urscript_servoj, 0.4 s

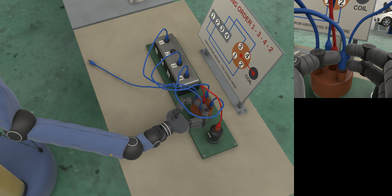R joints -17 15 95 70 -41 13 96, 64 -1125 141, 60 -80 0, -80 -60 6, 7, tips 0 -15 157, 15 13 160, -15 15 160. Torso joints 930. Base. Camera -581 -921 1251, 52 2 -85, 3 -100 -1
servoj([-0.2974, 0.2646, 1.6628, 1.2197, -0.7214, 0.2301, 1.6721])
rq_move(243)
set_thumb([0.000, -0.015, 0.157])
set_index([0.015, 0.013, 0.160])
set_middle([-0.015, 0.015, 0.160])
set_torso([0.930])
set_base([0.000, 0.000, 0.0000])

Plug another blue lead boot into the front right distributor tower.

servoj([-0.2966, 0.2647, 1.6622, 1.2178, -0.7210, 0.2299, 1.6717])
rq_move(255)
set_thumb([0.000, 0.001, 0.148])
set_index([0.015, -0.002, 0.152])
set_middle([-0.015, 0.000, 0.153])
set_base([0.000, 0.000, 0.0005])
